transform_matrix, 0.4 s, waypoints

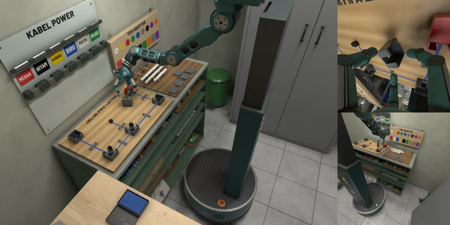R 589 142 938, -18 40 -90, -59 -77 -23, 70, tips 0 -46 153, 33 19 154, -39 23 152. Base. Camera -208 988 1823, 38 -62 -68, -88 -47 -6
matrix: 0.785 -0.593 -0.180 0.589 -0.493 -0.773 0.400 0.142 -0.376 -0.225 -0.899 0.938; gripper: 0.070; thumb: 0.000 -0.046 0.153; index: 0.033 0.019 0.154; middle: -0.039 0.023 0.152
base: 0.000 0.000 0.000

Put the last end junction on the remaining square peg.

gripper: 0.062; thumb: 0.000 -0.046 0.152; index: 0.022 0.013 0.153
